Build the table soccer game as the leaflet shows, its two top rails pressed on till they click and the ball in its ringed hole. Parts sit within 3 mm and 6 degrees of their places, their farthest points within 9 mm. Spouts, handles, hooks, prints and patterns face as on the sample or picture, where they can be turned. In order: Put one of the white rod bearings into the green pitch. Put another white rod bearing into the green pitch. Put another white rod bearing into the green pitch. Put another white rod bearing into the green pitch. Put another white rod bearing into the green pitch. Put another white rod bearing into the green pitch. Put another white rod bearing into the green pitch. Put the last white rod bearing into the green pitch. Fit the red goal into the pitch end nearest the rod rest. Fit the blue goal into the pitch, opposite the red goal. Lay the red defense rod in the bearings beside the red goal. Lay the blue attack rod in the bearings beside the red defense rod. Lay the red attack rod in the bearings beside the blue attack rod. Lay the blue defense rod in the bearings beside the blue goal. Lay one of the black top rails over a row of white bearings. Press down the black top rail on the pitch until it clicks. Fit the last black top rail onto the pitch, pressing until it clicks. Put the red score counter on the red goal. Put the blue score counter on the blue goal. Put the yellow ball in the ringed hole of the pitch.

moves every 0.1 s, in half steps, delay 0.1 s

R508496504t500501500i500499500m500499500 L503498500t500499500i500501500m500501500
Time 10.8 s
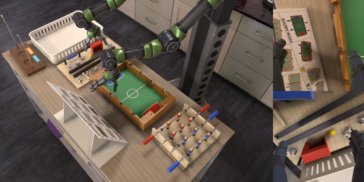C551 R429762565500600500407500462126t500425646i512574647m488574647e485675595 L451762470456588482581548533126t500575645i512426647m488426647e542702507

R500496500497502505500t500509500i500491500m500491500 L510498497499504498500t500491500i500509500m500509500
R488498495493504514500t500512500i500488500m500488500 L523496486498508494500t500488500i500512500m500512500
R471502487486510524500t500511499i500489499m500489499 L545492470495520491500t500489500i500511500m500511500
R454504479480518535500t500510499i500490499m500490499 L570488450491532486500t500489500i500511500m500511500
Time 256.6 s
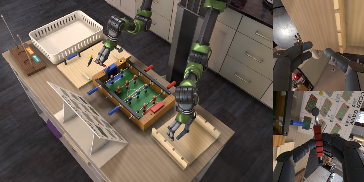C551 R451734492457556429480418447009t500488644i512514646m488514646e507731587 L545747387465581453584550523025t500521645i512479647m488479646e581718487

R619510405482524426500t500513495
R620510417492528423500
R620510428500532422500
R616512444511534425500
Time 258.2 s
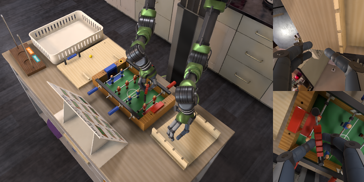C551 R517752461501600490405504532009t500487645i512514646m488513646e515711556 L545747387465581453584550523025t500521645i512479647m488479646e580718487

R570534425513574494500
R558526433505562496500
R542518447499546498500
R524508469497528499500
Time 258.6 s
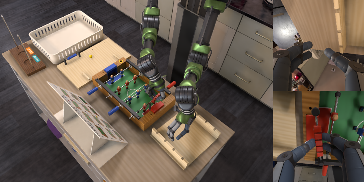C551 R528757450503600499425503566009t500487645i512514646m488513646e520704549 L545747387465581453584550523025t500521645i512479647m488479646e580718487

hold
hold
R501498502
hold
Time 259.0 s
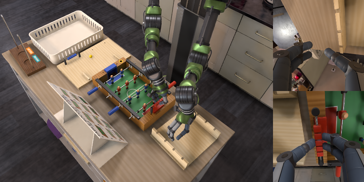C551 R530758447503600498431504572009t500487645i512514646m488513646e521703548 L545747387465581453584550523025t500521645i512479647m488479646e580718487

hold
R503498503503500503500
R504500501507500508500
R504502501510500511500
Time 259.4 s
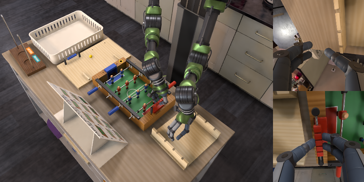C551 R530758446502600499431502572009t500487645i512514646m488513646e522702547 L545747387465581453584550523025t500521645i512479647m488479646e580718487

R503506501
R501510504
R499512504
R499512504
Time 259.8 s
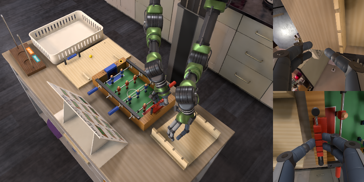C551 R531760446498600502431497572009t500487645i512514646m488513646e523699545 L545747387465581453584550523025t500521645i512479647m488479646e580718487

R499512504
R499512504
R501512504
R501514504
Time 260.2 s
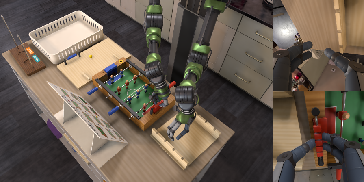C551 R531763446498600502431497572009t500487645i512514646m488513646e523699545 L545747387465581453584550523025t500521645i512479647m488479646e580718487

R501514504
Rt500512495i500487495
R499504504
hold
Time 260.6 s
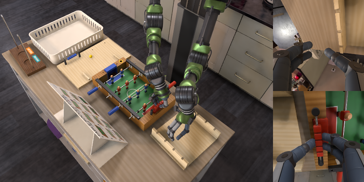C551 R531765446498600502431497572009t500487645i512513646m488513646e523698544 L545747387465581453584550523025t500521645i512479647m488479646e580718487

hold
Rt500507497i500493497m500493497
Rt500501500i500499500m500499500
Rt500499500i500501500m500501500
Rt500498500i500503500m500503500
Rt500497500i500504500m500504500
Rt500496500
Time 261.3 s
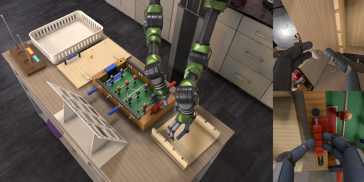C551 R531765446498600502431497572014t500485645i512516646m488516646e523698544 L545747387465581453584550523025t500521645i512479647m488479646e580718487

hold
Rt500497500i500502500m500502500
R501492504t500498500
R501484504t500498500
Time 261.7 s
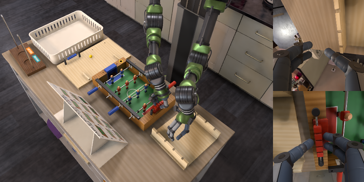C551 R531765446498600502431497572021t500481645i512519646m488519646e523699544 L545747387465581453584550523025t500521645i512479647m488479646e580718487

R498470507
R493452511
R478444522500498500500
R453450538
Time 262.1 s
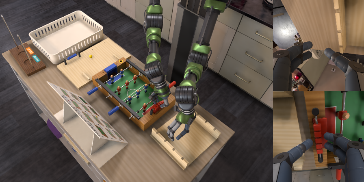C551 R530760447498600502431497572023t500479645i512519646m488519646e522701546 L545747387465581453584550523025t500521645i512479647m488479646e580718487

R427464559502496499500
R403478578502494499500
R388490589503494501500
R381496593
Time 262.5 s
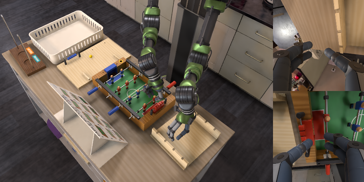C551 R518754456498600502429497570023t500479645i512519646m488519646e516710554 L545747387465581453584550523025t500521645i512479647m488479646e580718487

R380498596503496501500
R380498596
R378500596
R378500596503498501500
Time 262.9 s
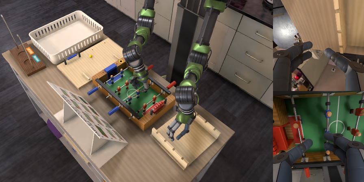C551 R499754471497600503428496569023t500479645i512519646m488519646e509718564 L545747387465581453584550523025t500521645i512479647m488479646e581718487

R378500596
R380498596
R380498596
R380498596503502501500
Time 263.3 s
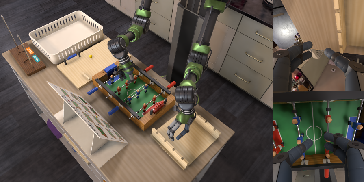C551 R476754488497600503427495568023t500479645i512519646m488519646e502722573 L545747387465581453584550523025t500521645i512479647m488479646e581718487

R378498596
R378498596503504501500
R378498596501504502500
R379500594501504502500
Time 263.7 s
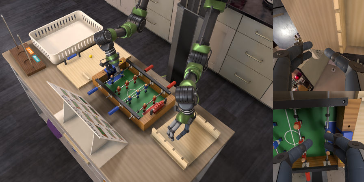C551 R459754501497600504428495569023t500479645i512519646m488519646e494723579 L545747387465581453584550523025t500521645i512479647m488479646e581718487

R376500592499504504500
R376498591497504505500
R373498589498504507500
R373498587498504507500
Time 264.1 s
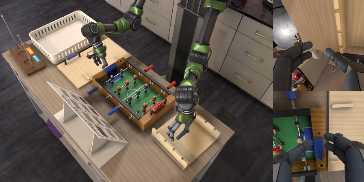C551 R438754515495600503430494571023t500479645i512519646m488519646e487723585 L545747387465581453584550523025t500521645i512479647m488479646e581718487

R372498585496504508500
R372498585497504509500
R374504585497504509500
R379512587
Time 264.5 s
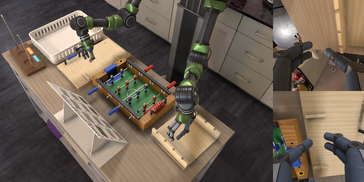C551 R417754529491600501432493573023t500479645i512519646m488519646e477719590 L545747387465581453584550523025t500521645i512479647m488479646e581718487

R385524592501502502500
R394540595504500499500
R402554595507500496500
R413566589508500493500
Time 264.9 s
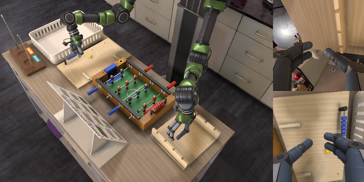C551 R397760545491600503432492573023t500479645i512519646m488519646e467714594 L545747387465581453584550523025t500521645i512479647m488479646e581718487

R428566578506500494500
R448554559504500494500
R467538540
R484518522
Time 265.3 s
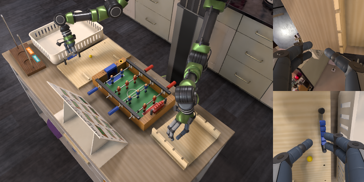C551 R387769555495600506432492573023t500479645i512519646m488519646e458706596 L545747387465581453584550523025t500521645i512479647m488479646e581718487

hold
hold
hold
hold
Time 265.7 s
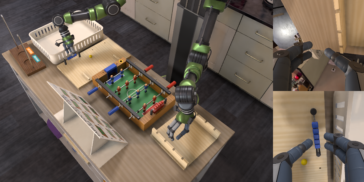C551 R385771557495600506432492573023t500479645i512519646m488519646e457705597 L545747387465581453584550523025t500521645i512479647m488479646e581718487

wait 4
R504504499
R504512499
R504526499
R504536499
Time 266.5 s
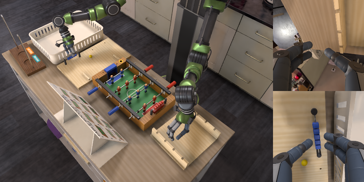C551 R385773556495600506432492573023t500479645i512519646m488519646e457705596 L545747387465581453584550523025t500521645i512479647m488479646e581718487

R504536501
R504528501
R503516501
hold
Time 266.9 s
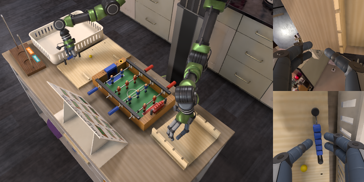C551 R386778556495600506432492573023t500479645i512519646m488519646e456703596 L545747387465581453584550523025t500521645i512479647m488479646e581718487

R503500501
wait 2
Rt500504500i500496500m500496500
hold
Ri500496500m500496500
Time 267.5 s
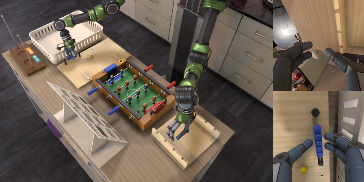C551 R386779556495600506432492573018t500482645i512517646m488517646e456703596 L545747387465581453584550523025t500521645i512479647m488479646e581718487

Rt500504500i500496500m500496500
Ri500496500m500496500
Rt500504500i500496500m500496500
Rt500500501i500499500m500499500
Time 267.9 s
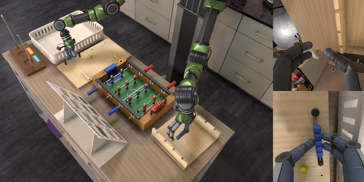C551 R386779556495600506432492573012t500485645i512514647m488514647e456703596 L545747387465581453584550523025t500521645i512479647m488479646e581718487

Rt500506498i500496498m500496498
Rt500512494i500491496m500491496
Rt500516492i500489495m500489495
R503492501t500514493
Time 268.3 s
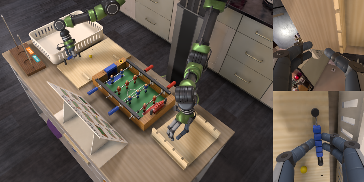C551 R386779556495600506432492573009t500487644i512513646m488513646e456703596 L545747387465581453584550523025t500521645i512479647m488479646e581718487

R503482501i500488495m500488495
R503462501
R503442503
R510426499
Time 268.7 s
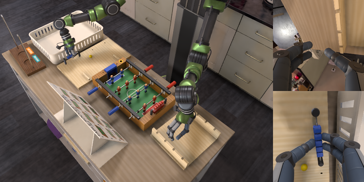C551 R386774556495600506432492573009t500487644i512513646m488513646e457705596 L545747387465581453584550523025t500521645i512479647m488479646e581718487

R523422493499500503500
R550430478497502505500
R580446462494502508500
R609462448493502511500
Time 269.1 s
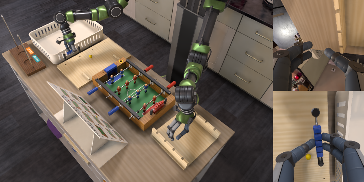C551 R391763553492600504433491573009t500487644i512513646m488513646e464712597 L545747387465581453584550523025t500521645i512479647m488479646e581718487

R630472439493502511500
R639476436492502509500
R643480435
R644482437496500501500
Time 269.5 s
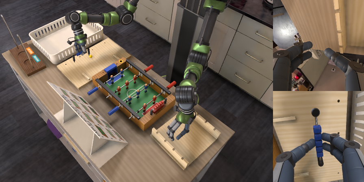C551 R416758541486599501434490574009t500487644i512513646m488513646e481724597 L545747387465581453584550523025t500521645i512479647m488479646e581718487

R644482437497500497500
R644482439498498494500
R645482441501496491500
R638488447505496490500
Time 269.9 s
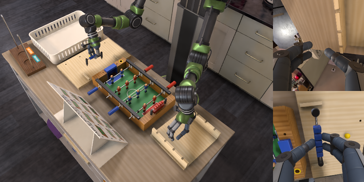C551 R439755531489599500433492574009t500487644i512513646m488513646e494730596 L545747387465581453584550523025t500521645i512479647m488479646e581718487

R624498454509496489500
R596510467510496491500
R563518480508498491500
R535518491
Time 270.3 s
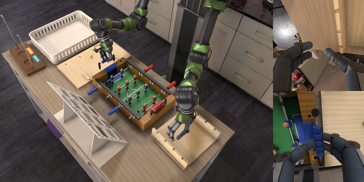C551 R453757525493600505431491572009t500487644i512513646m488513646e500731594 L545747387465581453584550523025t500521645i512479647m488479646e581718487

hold
hold
hold
hold
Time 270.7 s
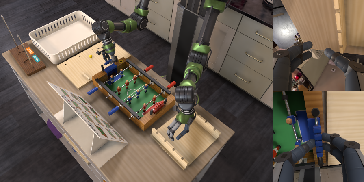C551 R455758525494600506431492572009t500487644i512513646m488513646e501732594 L545747387465581453584550523025t500521645i512479647m488479646e581718487

hold
hold
hold
R499498504
hold
hold
R499500503
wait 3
R501500502
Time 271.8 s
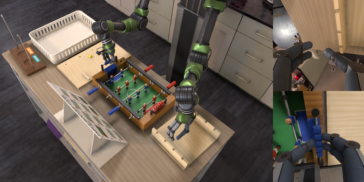C551 R455758525494600506431492572009t500487644i512513646m488513646e500732594 L545747387465581453584550523025t500521645i512479647m488479646e581718487

R503502501501498502500t500513495m500487495
R503506501
R501510504
R501512504
R499514504
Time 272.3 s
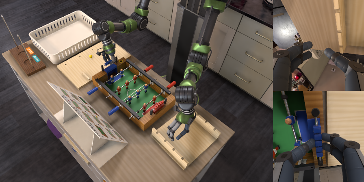C551 R455760525494600506431491571009t500486644i512513646m488512646e501732595 L545747387465581453584550523025t500521645i512479647m488479646e581718487

R501514502
R501514502
R501514502
R501514502
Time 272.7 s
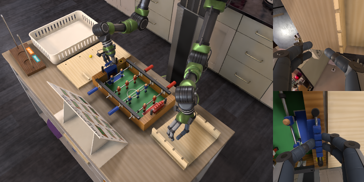C551 R455762525494600506430491571009t500486644i512513646m488512646e501732595 L545747387465581453584550523025t500521645i512479647m488479646e581718487

R501516502
R499514503
hold
hold
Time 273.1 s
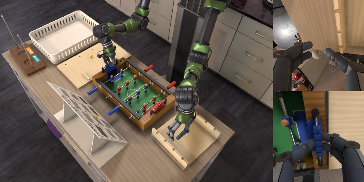C551 R455765525494600506431491571009t500486644i512513646m488512646e502732596 L545747387465581453584550523025t500521645i512479647m488479646e581718487

hold
R501500502t500511496i500490496m500490496
Rt500504499i500496499m500496499
Rt500499500i500501500m500501500
Rt500498500i500502500m500502500
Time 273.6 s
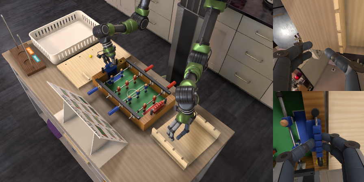C551 R455765525494600506431491571013t500485645i512514646m488514646e502732596 L545747387465581453584550523025t500521645i512479647m488479646e581718487

Rt500497500i500503500m500503500
Rt500496500i500504500m500504500
Rt500494500i500506500m500506500
Rm500506500
Ri500504500
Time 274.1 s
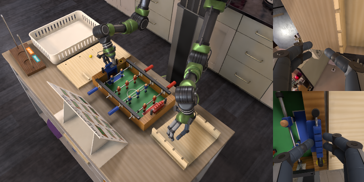C551 R455765525494600506431491571022t500480645i512519646m488519646e502732596 L545747387465581453584550523025t500521645i512479647m488479646e581718487

hold
hold
R501490502
R501480502498500501500
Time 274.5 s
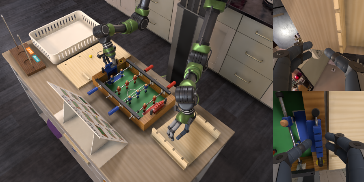C551 R455765525494600506431491571027t500478645i512522646m488522646e502732596 L545747387465581453584550523025t500521645i512479647m488479646e581718487

R499460503496500501500
R499442503497500503500
R492436509497502503500
R484442516496504501500
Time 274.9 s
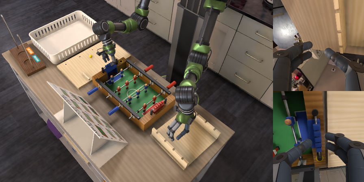C551 R455757525492600504431491572027t500478645i512522646m488522646e501732595 L545747387465581453584550523025t500521645i512479647m488479646e581718487

R466470538499510498500
R448500559501516496500
R431530579501520496500
R420548591501524496500
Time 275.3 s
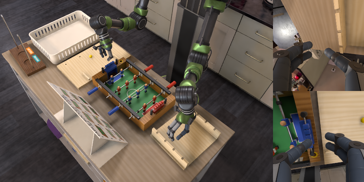C551 R446756534495600504437493578027t500478645i512522646m488522646e498732597 L545747387465581453584550523025t500521645i512479647m488479646e581718487

R414560597499526496500
R410564598497526497500
R410564598497526499500
R410564598497526499500
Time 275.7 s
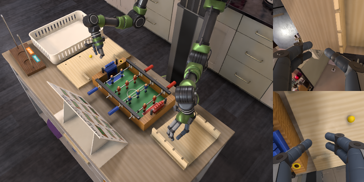C551 R431766549497600504449495586027t500478645i512522646m488522646e496733604 L545747387465581453584550523025t500521645i512479647m488479646e581718487

R413562595497524499500
R419558589497522499500
R435546571497518499500
R452534553500514500500
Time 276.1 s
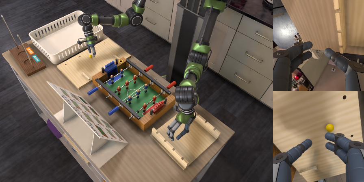C551 R419775563499600502460498592027t500478645i512522646m488522646e492732609 L545747387465581453584550523025t500521645i512479647m488479646e581718487

R473518532
R487508517501504502500
hold
hold
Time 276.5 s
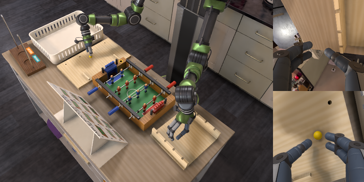C551 R416777565499600503462497593027t500478645i512522646m488522646e491732610 L545747387465581453584550523025t500521645i512479647m488479646e581718487

hold
R503504501
R503512501
R502526499
R502534499
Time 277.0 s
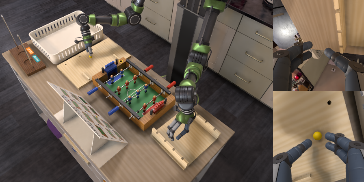C551 R416779565499600503462497593027t500478645i512522646m488522646e491732610 L545747387465581453584550523025t500521645i512479647m488479646e581718487

R503534501
R503528501
hold
R501508502
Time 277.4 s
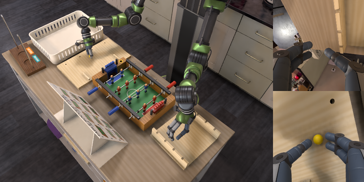C551 R416784565499600503462497593027t500478645i512522646m488522646e491732610 L545747387465581453584550523025t500521645i512479647m488479646e581718487

hold
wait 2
Rt500503500i500497500m500497500
Ri500496500m500496500
Rt500503500m500496500
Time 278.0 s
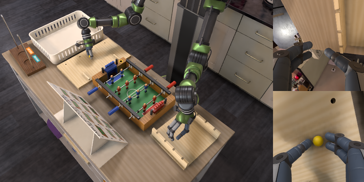C551 R416785565499600503462497593024t500479645i512520646m488521646e491732610 L545747387465581453584550523025t500521645i512479647m488479646e581718487

Rt500503500i500496500m500496500
Rt500503500i500496500m500496500
Rt500498500i500496500m500496500
Ri500496500m500496500
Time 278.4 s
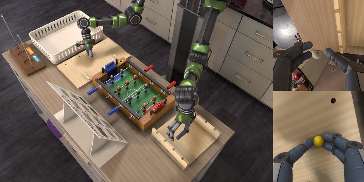C551 R416784565499600503462497593017t500482645i512516646m488516646e491732610 L545747387465581453584550523025t500521645i512479647m488479646e581718487

Ri500496500m500496500
Ri500499500m500496500
Ri500501500m500495500
Rt500501500i500498500m500499500
